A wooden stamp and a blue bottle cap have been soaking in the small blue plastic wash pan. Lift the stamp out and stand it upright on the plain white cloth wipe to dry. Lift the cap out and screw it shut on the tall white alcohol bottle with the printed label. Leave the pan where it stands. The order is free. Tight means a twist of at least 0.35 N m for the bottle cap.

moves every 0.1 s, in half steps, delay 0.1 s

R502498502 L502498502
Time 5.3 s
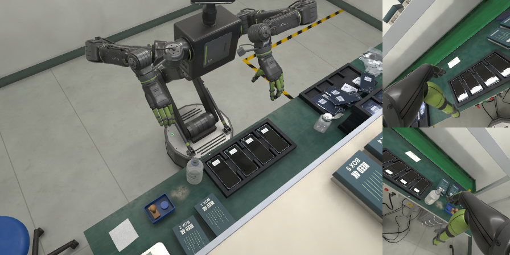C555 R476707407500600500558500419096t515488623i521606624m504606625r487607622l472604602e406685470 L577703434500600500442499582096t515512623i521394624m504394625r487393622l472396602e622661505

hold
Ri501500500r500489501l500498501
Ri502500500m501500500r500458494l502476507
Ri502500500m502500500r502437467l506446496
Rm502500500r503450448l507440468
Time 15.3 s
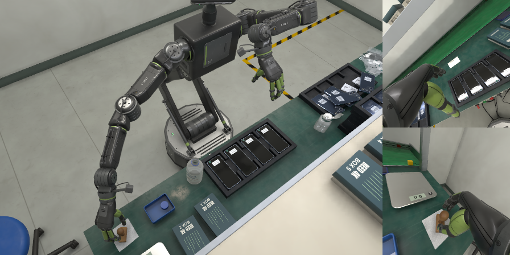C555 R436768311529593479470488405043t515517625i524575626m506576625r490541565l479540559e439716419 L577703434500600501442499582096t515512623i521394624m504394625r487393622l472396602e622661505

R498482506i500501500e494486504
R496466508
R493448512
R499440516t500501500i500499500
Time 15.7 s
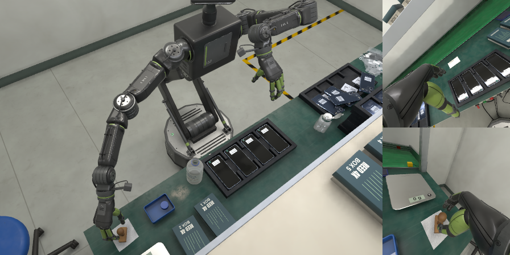C555 R435764311529593478470487405043t515518625i524576626m506576625r490541566l479540559e437714420 L577703434500600501442499582096t515512623i521394624m504394625r487393622l472396602e622661505

R520452527502496504500t500506499i499497499m500498499
R548474541506490506500t500504500i500496500m500497500
R573494550510486509500t500504500i500498500m500498500
R587510557511486511500t499500500i500499500m500498500
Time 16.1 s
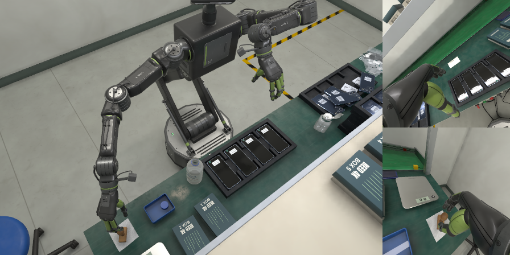C555 R442756318527595482475489404037t515522624i524573625m506574625r490541566l479540559e429708426 L577703434500600501442499582096t515512623i521394624m504394625r487393622l472396602e622661505

R591518557509486511500t500499500m500499500
R589518555509484511500t500499500
R589518555511484511500
R587518553512486509500
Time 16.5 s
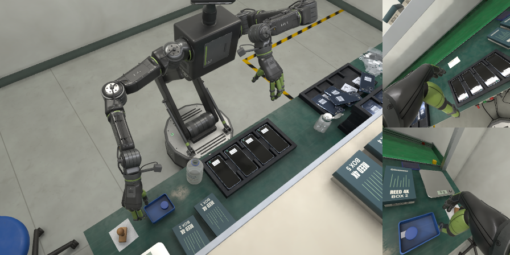C555 R461760330520598492487494401036t515521624i524572625m506572625r490541566l479540559e425707429 L577703434500600501442499582096t515512623i521394624m504394625r487393622l472396602e622661505

R573524546510488509500
R556530535508490506500
R533532522
R513528511
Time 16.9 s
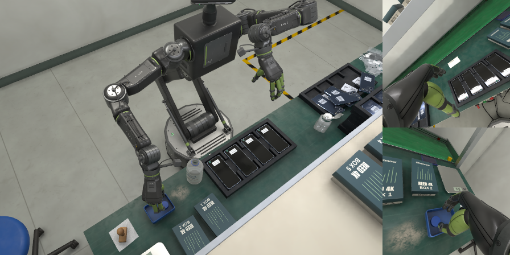C555 R475766338514599499495500400036t515521624i524572625m506572625r490541566l479540559e427708428 L577703434500600501442499582096t515512623i521394624m504394625r487393622l472396602e622661505

R504516504500498500500
hold
R500496502500500500500
hold
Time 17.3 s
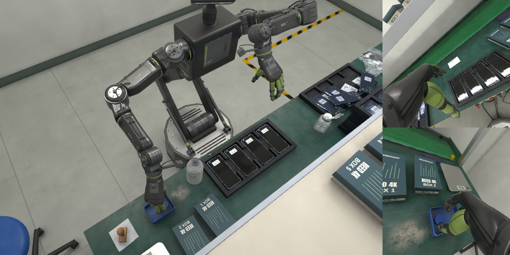C555 R476770339514599500495500400036t515521624i524572625m506572625r490541566l479540559e428709427 L577703434500600501442499582096t515512623i521394624m504394625r487393622l472396602e622661505

hold
hold
R500506502500498500500
R500516502500496500500
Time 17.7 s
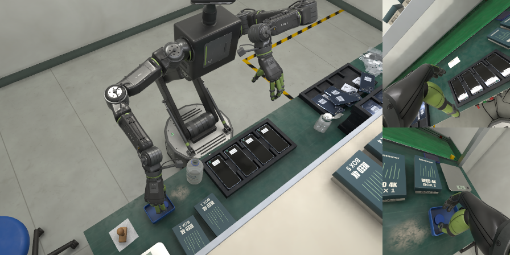C555 R476770339514599500495500400036t515521624i524572625m506572625r490541566l479540559e428709427 L577703434500600501442499582096t515512623i521394624m504394625r487393622l472396602e622661505

R498524502500494500500
R498524500
R500522500498498500500
R500522502
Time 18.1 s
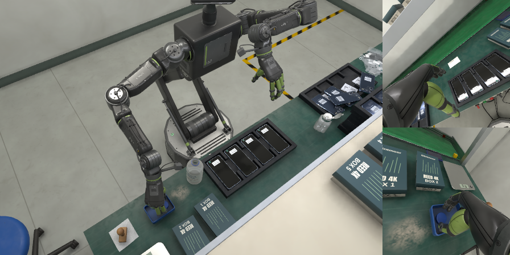C555 R476776338514599500499500400036t515521624i524572625m506572625r490541566l479540559e428710427 L577703434500600501442499582096t515512623i521394624m504394625r487393622l472396602e622661505

R500518504
R500516504
hold
R502504500
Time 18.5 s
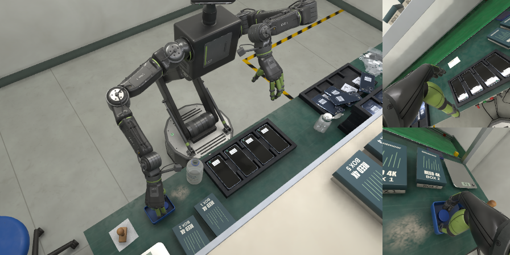C555 R475780339514599499499500400034t516522624i523571625m506572625r490541566l479540559e429711427 L577703434500600501442499582096t515512623i521394624m504394625r487393622l472396602e622661505

Rt499499500i501502501
Ri501503501
Ri501504501
Rt499504500i500496500m500496500
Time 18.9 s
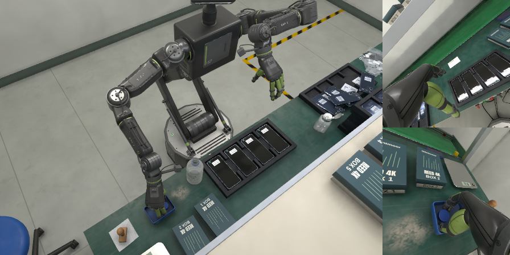C555 R475780338514599500499500400034t516522624i524570626m506572625r490541566l479540559e429712426 L577703434500600501442499582096t515512623i521394624m504394625r487393622l472396602e622661505

Ri500495500
Rt499504500i500494500m500496501
Rt500499500i500499500m500496501
Rm500496501
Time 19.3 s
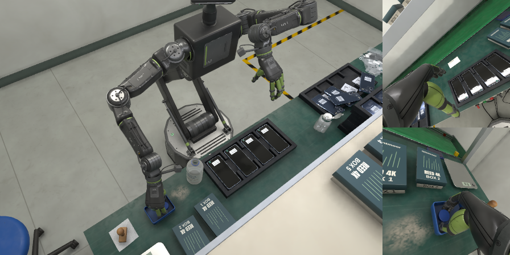C555 R476780338514599499499500400029t515524625i524568626m506568625r490541566l479540559e429712426 L577703434500600501442499582096t515512623i521394624m504394625r487393622l472396602e622661505

Rm500495500
Rt500502500i500497500m500499500
Rt501511498i499493498m500496498r500500499
Rt502519495i499490497m500493497r500500497l500500497
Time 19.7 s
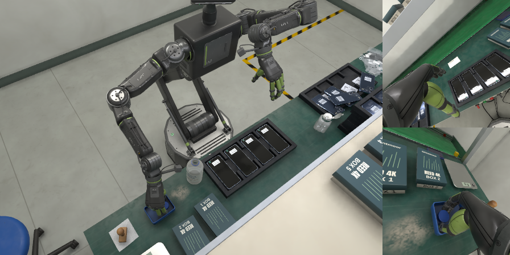C555 R476780338514599499499499400029t515522625i524567626m506566625r490541565l479540559e429712426 L577703434500600501442499582096t515512623i521394624m504394625r487393622l472396602e622661505

Rt502524493i498488496m499490496
R500496504r500500497 L500500502t500499500r500502500l500501501
R500484504r500500497l501501498 L496504496498500506500t500494502i500503501m500502500
R500468502t502519495i499489497m500492497l501501498 L491508489493502512500t500498501i500502501
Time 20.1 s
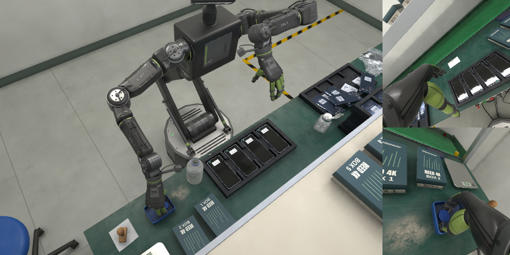C555 R476780339514599500499500400025t515525624i523566625m506564624r490541562l479540556e429712426 L577703434499600500442499582096t515511623i521394624m504394625r487394622l472396603e622661505

R502448502500494500500t502515496i499491498m500494498r500500497l500501498 L485516479489504519500t500501500i500501500
R500432502500486502500l500500498 L480526471484504527500
R500410500500472500500r499501497l500500498 L472534460480506537500t500501500
R502396502500460500500l500501498 L467540450475508545500
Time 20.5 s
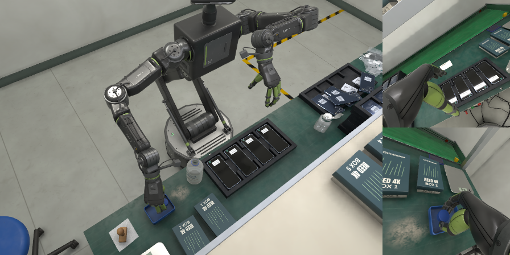C555 R476768339514599501507500400026t515525624i524566626m506565625r491541559l479541553e427709428 L572708428482598492445497583096t515511624i521400626m504396625r487395622l472397603e625667503

R502386502500452500500t502517496i499490497l500501498e498478496 L463546444473508549500
R508384508500446500500t502519495i499489497m500492497r500501499 L459550442471508550500
R521392521500442500500t502521495i499488497m500491497r500501499 L457552439471506552500e517600485
R536416538500440502500t502519495i498489497m500492497 L460554438471506554500e507606484
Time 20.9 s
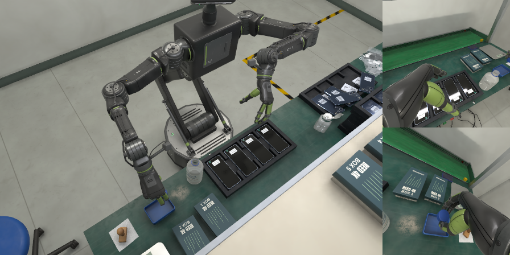C555 R477744340513599506543500410026t515525624i524566626m506565625r490542557l478542551e427705427 L562718414448582476452495587096t515510624i521400626m504396625r487395622l472397603e631685500

R553442553500440500500t502521494i498488497r500501499 L458554435471508554500
R566466568500442500500t502522493i498488496m500491496 L458554437471508552500
R574484576500444500500 L455554439469508552500
R574500578500450500500 L453556443469506552500
